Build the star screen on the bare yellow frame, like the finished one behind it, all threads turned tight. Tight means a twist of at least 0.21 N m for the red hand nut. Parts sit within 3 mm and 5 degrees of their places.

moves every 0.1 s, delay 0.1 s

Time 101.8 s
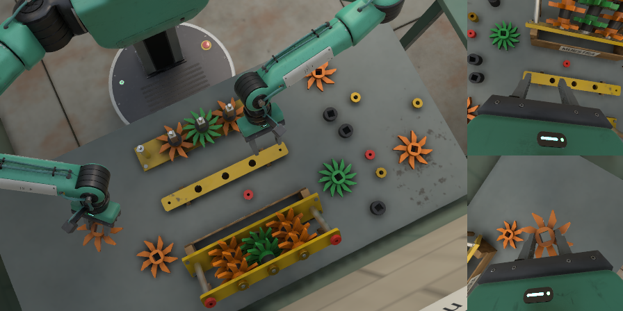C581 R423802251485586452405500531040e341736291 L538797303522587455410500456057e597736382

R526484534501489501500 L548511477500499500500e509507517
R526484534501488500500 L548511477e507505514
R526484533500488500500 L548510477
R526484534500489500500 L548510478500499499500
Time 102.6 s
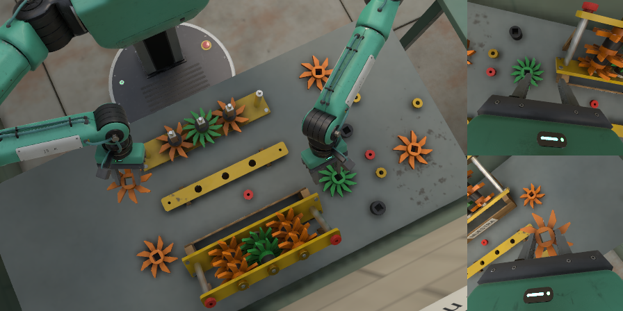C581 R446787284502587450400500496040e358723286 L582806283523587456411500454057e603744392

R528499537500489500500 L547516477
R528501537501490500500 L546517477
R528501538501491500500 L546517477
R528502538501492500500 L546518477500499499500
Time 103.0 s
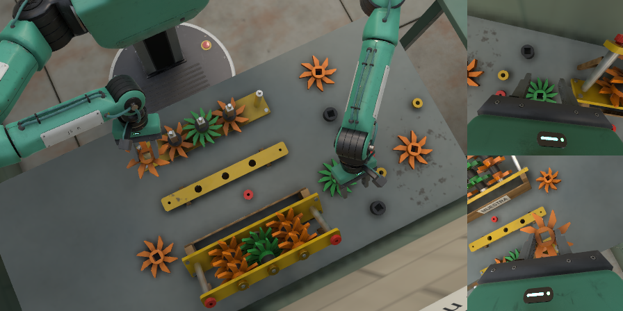C581 R458787300509586451402500482040e375718282 L602813274523587456412500453057e602749389

R527504537500493500500 L545518477
R522510529500494500500e545494497 L537520481e492512482
R515517521 L526523486e492512485
R508518511501498499500 L514520491e494510490
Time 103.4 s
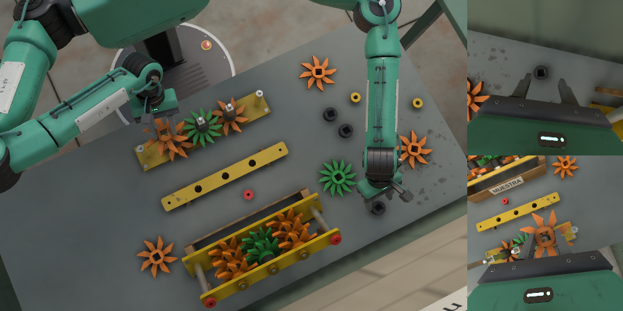C581 R467791313513586451404499474040e395716280 L619822267524587456412500453057e598755381

R503514504 L506515495
R500508501 L501508497
hold
hold
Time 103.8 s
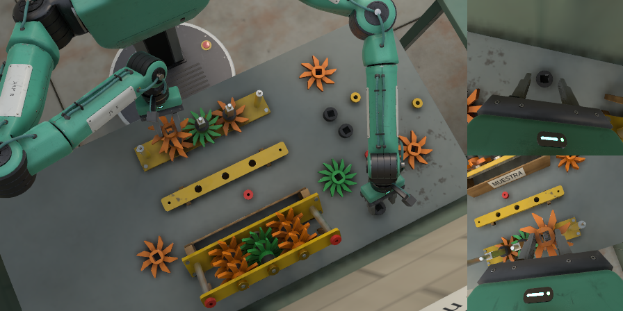C581 R468795315514587452404500473040e398718279 L621826266524587456412501453057e597757379

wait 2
R499500499
R498500498 L498500499
hold
R498501499
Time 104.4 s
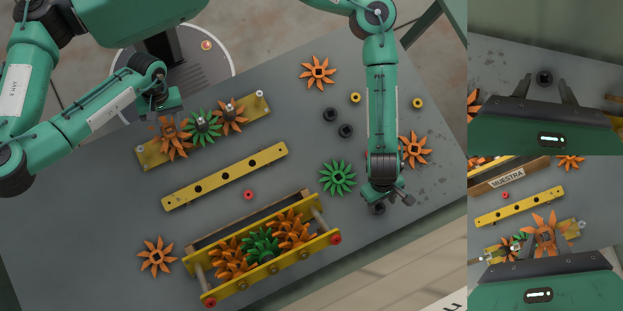C581 R468795314514587452404500473040e397718279 L620826265524587456412501453057e597757379

hold
hold
R500504500 L502510497
R501509500500501500500 L503518495
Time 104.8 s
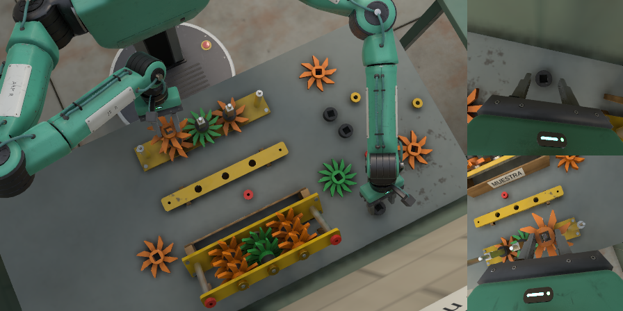C581 R468795314514587452404500473040e397718279 L620826265524587456412501453057e597757379

R501515499 L502519496
R500518499 L500514498
R499516500 L499511500
R499513500 L500509500
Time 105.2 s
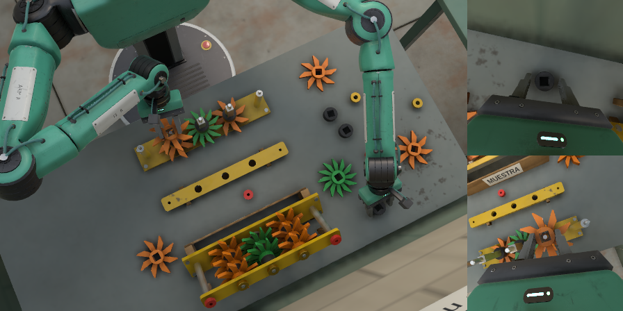C581 R468801314513587452404500474040e400722278 L621833264524587456412501453057e596761377

R499511500 L500506500
R500509499 L499504499
R499505499 L499502499
hold
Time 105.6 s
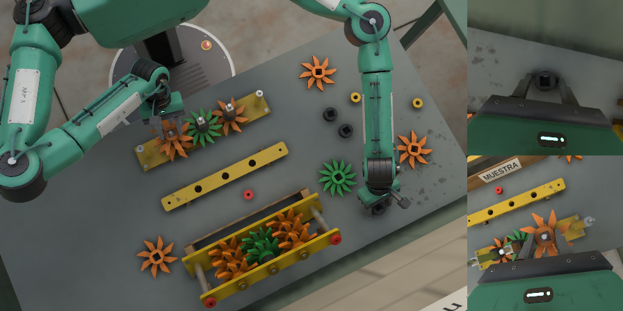C581 R468805314514587452404500473040e402725277 L621836264524587456412501453057e596762377

hold
R499511499 L500500500500498500460
R499523499 L500500500500497500460
R499530499 L499501499500499500460
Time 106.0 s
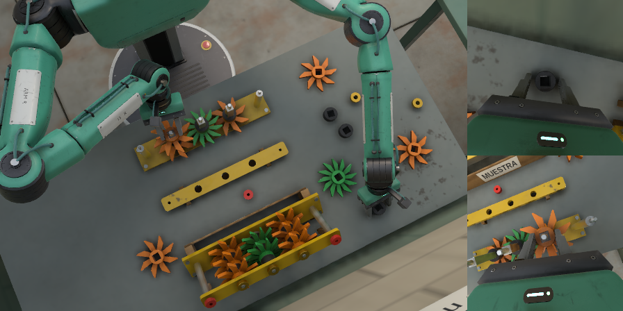C581 R468810315514587452404501473040e403729276 L621835264525587457413501451041e596762376

R499529499 L499501499500502500460
R499522499
R499512499500500501512 L500501500500501500500
R499505499
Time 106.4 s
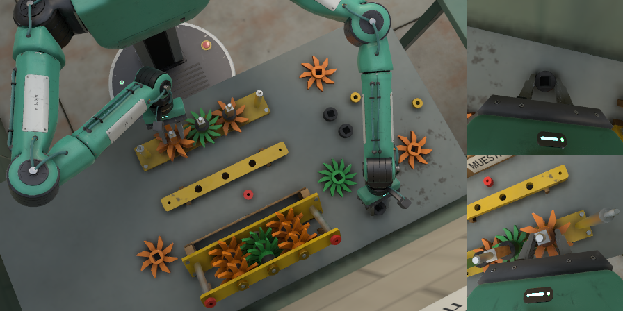C581 R468818314514587452404501473042e405735275 L621835264524586456412500452040e596762377

hold
hold
R499499500 L499499499
R499488500 L498489499
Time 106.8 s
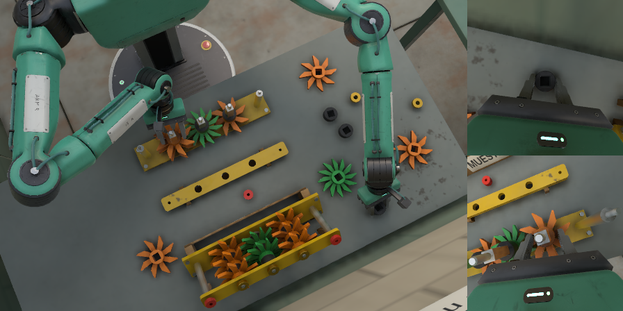C581 R468819314513587452404500473052e406735275 L621835264524586456412500452040e596762377

R500474500 L495476501
R500459500e488467507 L483467506e507478511
R499450498e481461510 L470464510500501500500e509474514
R497449489 L460467514
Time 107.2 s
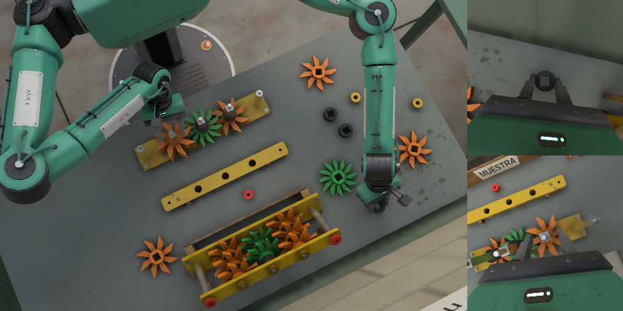C581 R468803314513587452404500473052e401723278 L615823266524586456412500453040e599754381

R495456477500500500505 L454473515501502501500
R493476461500499500500 L452476515
R491498449 L453477514500502500500
R490511444500499500500 L453478514500502500500
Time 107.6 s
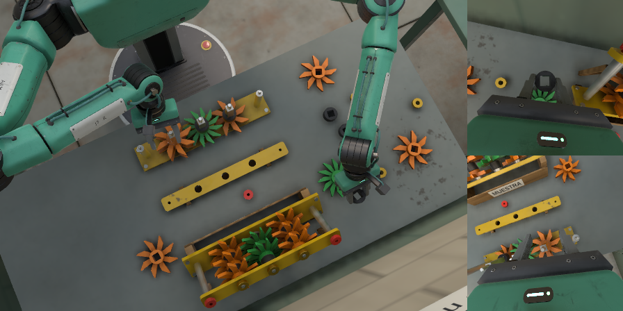C581 R466792300513587452404500472057e381720280 L595812273523586455411500455040e601748387

R491514444 L452478515500502500500e500484503
R491515445499498500500e467517503 L451481516501502500500
R490515445e471515504 L450484516501502501500
R490516444499498499500e475513505 L449488516500503501500
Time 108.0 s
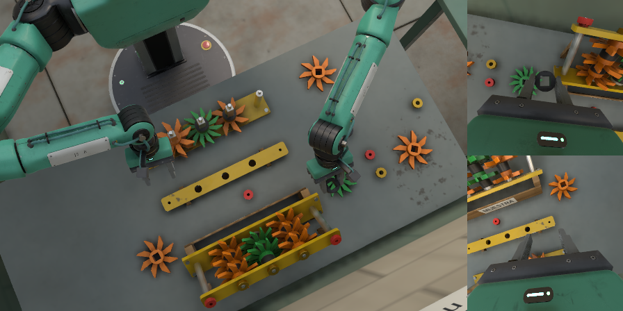C581 R462797276514587453405500470057e367727281 L574803280522586455409501457040e601742388

R491516444e480515503 L449492516500503500500
R492516445500498500500e485514502 L448492516500503500500
R491516445500498500500e491513501 L448492516501503501500
R491516445499498500500e495511500 L449493517501503501500
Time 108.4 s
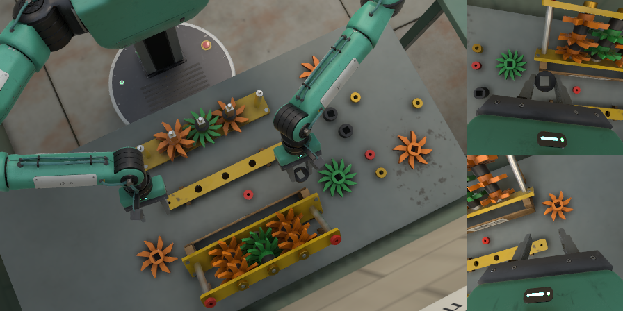C581 R459803256516587453405500468057e361732282 L555799286520586453408500461040e600739386

R492517446 L449492517500503500500
R493526451 L448493517500503500500
R494534459 L449493516
R496538473500499500500 L449493516501502500500
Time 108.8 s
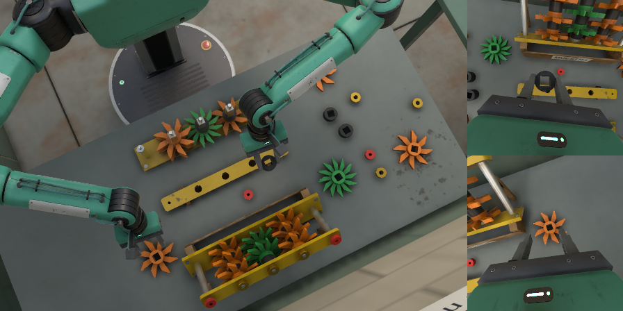C581 R455814233516587453406500467057e360739281 L530795294518586453406500465040e594735376

R499536487 L449492517500503500500
R501528497 L449492517500503500500
R501518500 L449492517500503501500e473487472
R501509500 L449492517500503501500
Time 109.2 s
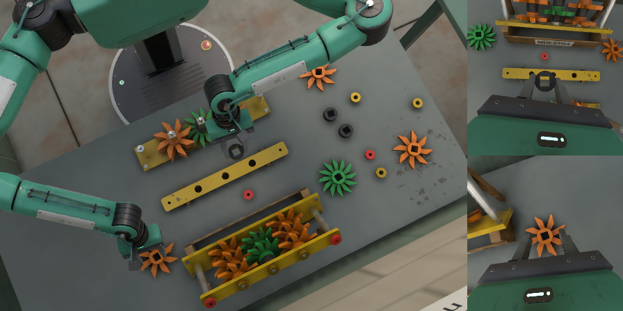C581 R455825229517587453406500466057e362745279 L508792301516586452405500469040e584730364

L449492517
L449493517500502500500
R500500500 L449493517500502500500
Re501496500 L449496517500502500500
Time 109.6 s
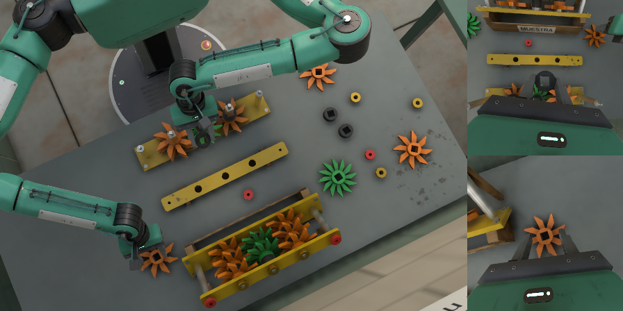C581 R455826229517587453406500466057e362745279 L486788309515586452404500472040e568726351

L452501516
L463511512500501500500
L476520508
L489520504500501501500
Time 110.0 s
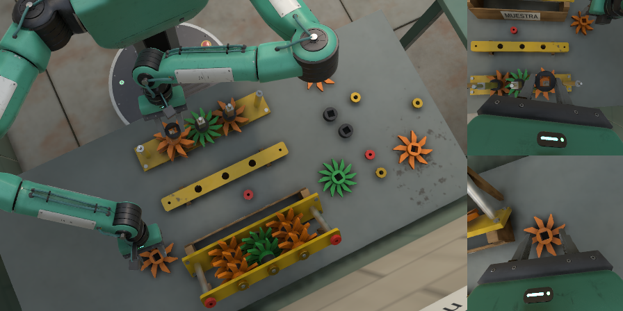C581 R454826229517587453406500466057e363744279 L469792314514586452404501473040e553726341

L497515501
L501508500
hold
L501501500
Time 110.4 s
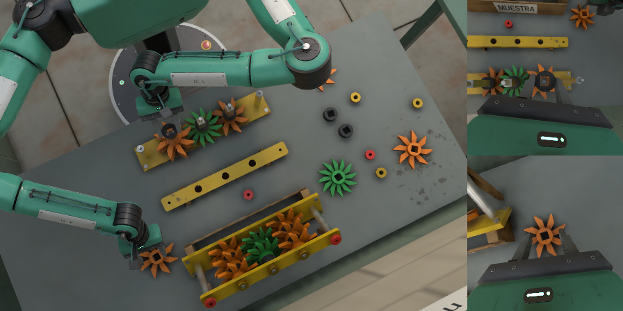C581 R454826229517587453406500466057e363744279 L468796314513586451404500474040e552728339

hold
hold
hold
R502501500 L502501500
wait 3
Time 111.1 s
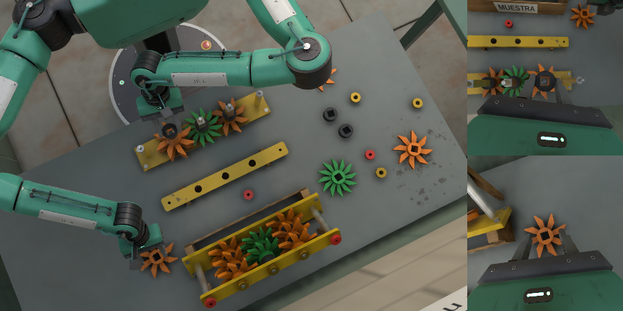C581 R455826230517587453406500466057e363744279 L469796314513586451404500474040e552729339

L501503500500499500500
L502507500500498500500
L502513500
L501517500
L500516500
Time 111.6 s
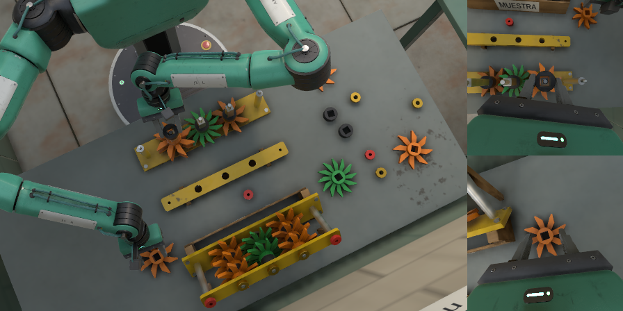C581 R455826230517587453406500466057e363744279 L469800314514586452404500472040e551731338

L501513500
L501511500e498501499
L501509500e498500499
L502506500e499502499
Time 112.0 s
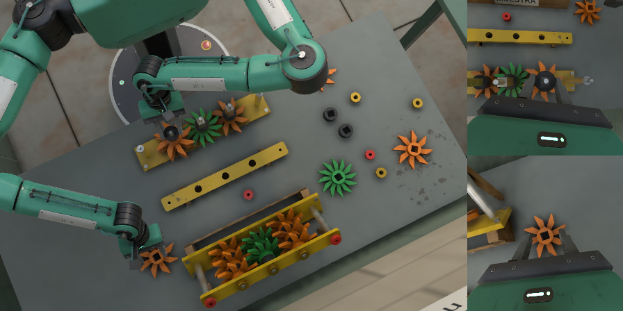C581 R455826230517587453406500466057e363744279 L468805315514586451404500472040e550733338

hold
hold
hold
L502513500
